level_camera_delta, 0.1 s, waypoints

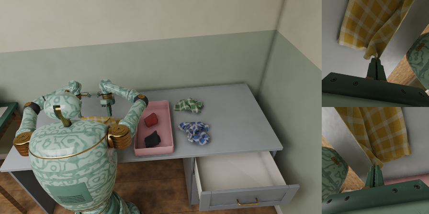R -425 1044 1143, 0 93 -38, 28 36 89, 2. L -639 1043 1144, 0 92 -39, 27 -37 -89, 2. Base. Camera 1179, -4 66 75, 100 7 0

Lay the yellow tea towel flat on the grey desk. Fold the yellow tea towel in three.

R500524527500497501501 L501523527501504499501 B500500500
